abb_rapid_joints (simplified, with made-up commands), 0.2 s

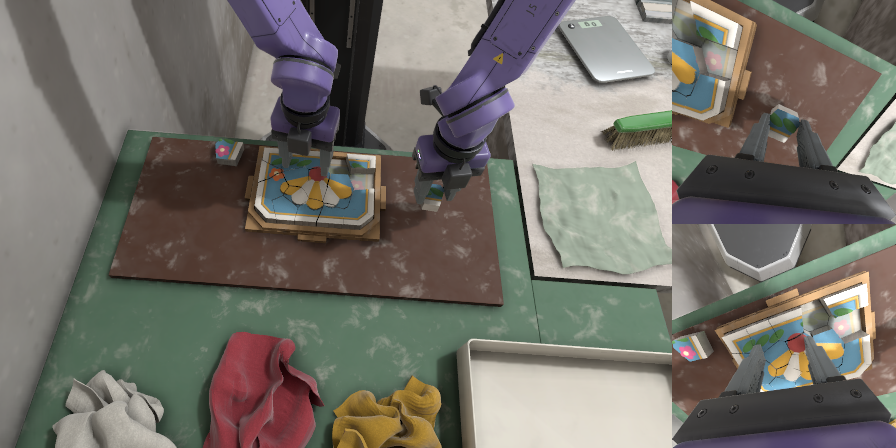R joints 124 -7 34 106 -42 -37 92, 399 -16 68, 0 0 -100, 17 99 0, 56. L joints 130 12 15 112 -37 -32 62, 447 198 79, -1 0 -100, -21 98 0, 39. Torso joints 731. Camera 859 32 704, -48 1 -88, -6 100 5
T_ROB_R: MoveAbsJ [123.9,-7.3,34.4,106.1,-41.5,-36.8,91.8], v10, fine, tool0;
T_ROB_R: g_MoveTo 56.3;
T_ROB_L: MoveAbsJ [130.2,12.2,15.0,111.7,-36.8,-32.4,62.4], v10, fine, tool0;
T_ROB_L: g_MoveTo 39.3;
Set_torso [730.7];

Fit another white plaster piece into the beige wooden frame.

T_ROB_R: MoveAbsJ [125.9,-5.0,31.7,111.2,-44.4,-33.0,91.1], v150, fine, tool0;
T_ROB_L: MoveAbsJ [128.1,14.5,21.7,113.8,-48.4,-35.7,42.9], v150, fine, tool0;
T_ROB_L: g_MoveTo 30.5;
Set_torso [731.7];
